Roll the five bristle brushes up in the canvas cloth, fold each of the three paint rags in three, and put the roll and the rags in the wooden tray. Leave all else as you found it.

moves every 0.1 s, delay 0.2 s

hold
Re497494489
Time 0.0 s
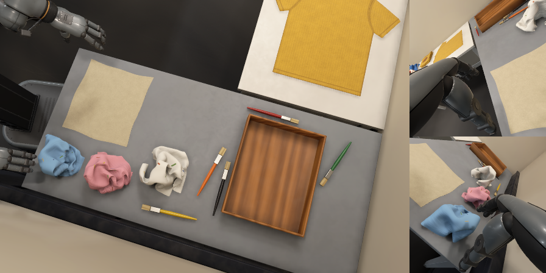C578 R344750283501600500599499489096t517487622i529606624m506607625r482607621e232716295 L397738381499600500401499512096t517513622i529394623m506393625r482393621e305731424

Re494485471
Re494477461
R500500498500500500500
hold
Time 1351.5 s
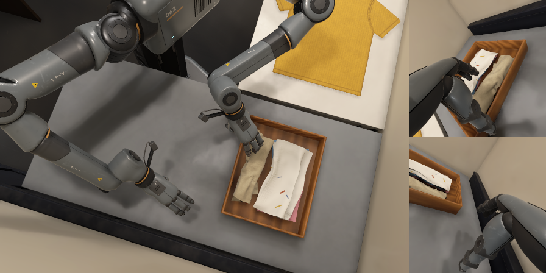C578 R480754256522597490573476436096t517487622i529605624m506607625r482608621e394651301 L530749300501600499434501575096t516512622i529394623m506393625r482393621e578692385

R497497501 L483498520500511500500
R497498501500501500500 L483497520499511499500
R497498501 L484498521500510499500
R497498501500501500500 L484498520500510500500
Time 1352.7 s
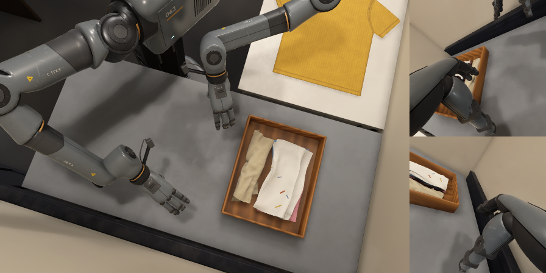C578 R476751257522597489571476434096t517487622i529605624m506607625r482608621e391649305 L510746324501600495472505596096t516512622i529394623m506393625r482393621e584690393

R500500500
hold
hold
hold
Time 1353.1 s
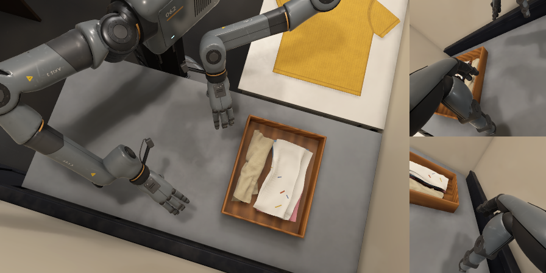C578 R476751257522597489571476434096t517487622i529605624m506607625r482608621e391649305 L510746325501600495473505596096t516512622i529394623m506393625r482393621e584690393

hold
hold
hold
hold
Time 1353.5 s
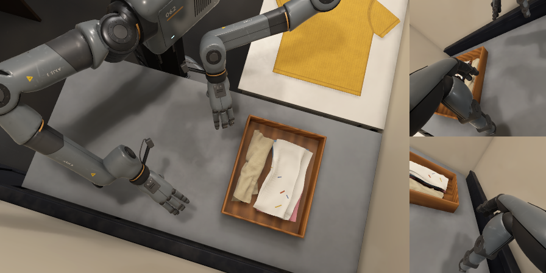C578 R476751257522597489571476434096t517487622i529605624m506607625r482608621e391649305 L510746325501600495473505596096t516512622i529394623m506393625r482393621e584690393

hold
hold
hold
hold
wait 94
done
